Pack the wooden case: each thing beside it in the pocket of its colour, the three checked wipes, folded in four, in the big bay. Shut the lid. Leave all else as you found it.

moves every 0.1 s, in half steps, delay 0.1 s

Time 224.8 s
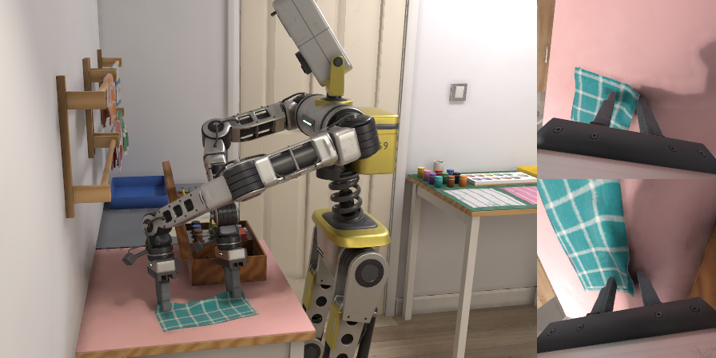C515 R479678612511597477458526587037e461581681 L436678592509598481458521588036e487587575

R500476500501498501500 L504476496501498499500
R501472501501494501500 L507472493501494499500e502474480
R503470503503488503500 L515470487504486498500e504472469
R504472504503482506500 L522472482507482498500
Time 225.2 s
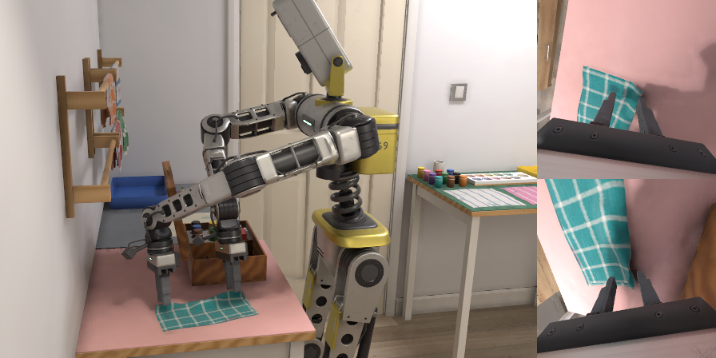C515 R479672612511597478455524586037e460577681 L437672590510598482455520587036e488582570

R506474505502478507500 L529476475508476500500
R504476504502474507500e500470492 L536476473508472500500
R504478504502472507500e501474490 L540478471510470501500
R503480503503470508500 L540478471510468501500
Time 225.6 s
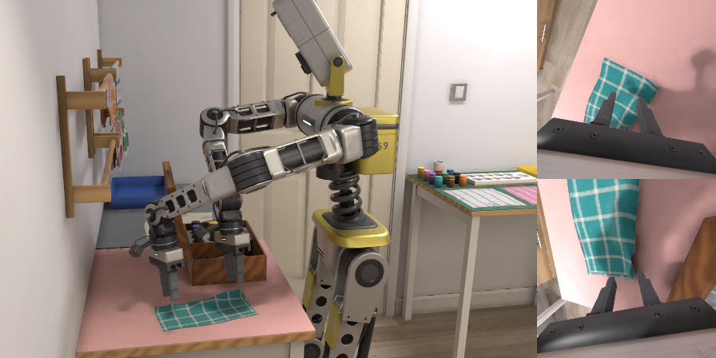C515 R480667613509598481439520577037e460571680 L444667585513599491440515578036e494578557

R501480501502470510500 L541478473510468501500
R501480501500470508500 L541478475511470502500
R501478499500472508500 L543478477511470502500
R501478499500472508500 L544480478509470502500
